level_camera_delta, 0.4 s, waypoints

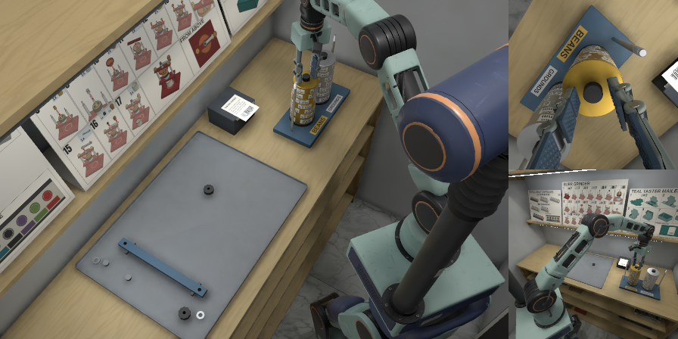R 157 1034 1116, 0 100 0, -92 1 -39, 40. Base. Camera 1252, 0 81 59, 100 0 0

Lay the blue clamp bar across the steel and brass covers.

R500483499 B500500500
